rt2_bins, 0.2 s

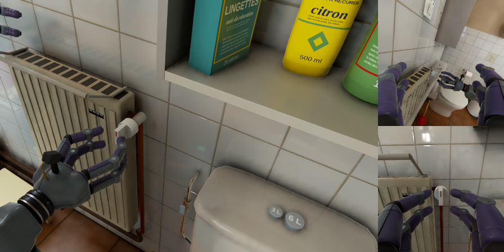R 516 -190 872, 100 0 0, 0 -100 1, 40, tips 22 -30 176, 22 30 176, -22 30 176, -22 -30 176. L 506 121 1069, 23 -97 -8, -92 -24 30, 151, tips 22 88 176, 22 -88 176, -22 -88 176, -22 88 176. Camera 174 -527 1325, 71 30 -64, 47 -88 10

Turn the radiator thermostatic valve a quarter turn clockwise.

0 142 128 129 128 128 128 200 128 131 128 128 125 128 128 125 128 128 131 128 128 128 128 128 128 128 0 128 128 128 128 128 128 128 128 128 128 128 128
